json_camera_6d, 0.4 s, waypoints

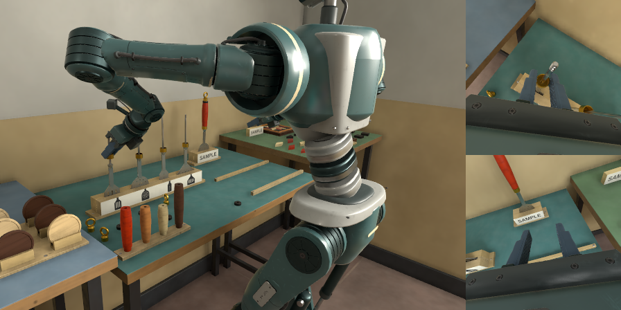R 89 -128 1420, -62 26 74, 72 -17 67, 42. L -366 -7 1030, -69 57 45, 36 -27 89, 22. Base. Camera 502, 4 -95 -30
{"right": {"position": [0.089, -0.128, 1.420], "rotation": [-0.301, -0.950, 0.084, 0.724, -0.171, 0.668], "gripper": 0.042}, "left": {"position": [-0.366, -0.007, 1.030], "rotation": [-0.630, -0.776, 0.021, 0.360, -0.268, 0.893], "gripper": 0.022}, "base": [0.000, 0.000, 0.000]}

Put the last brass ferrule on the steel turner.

{"right": {"position": [0.089, -0.129, 1.420], "rotation": [-0.301, -0.950, 0.083, 0.724, -0.171, 0.668], "gripper": 0.042}, "left": {"position": [-0.367, 0.012, 1.036], "rotation": [-0.631, -0.775, 0.022, 0.362, -0.269, 0.893], "gripper": 0.000}, "base": [0.000, 0.000, 0.000]}
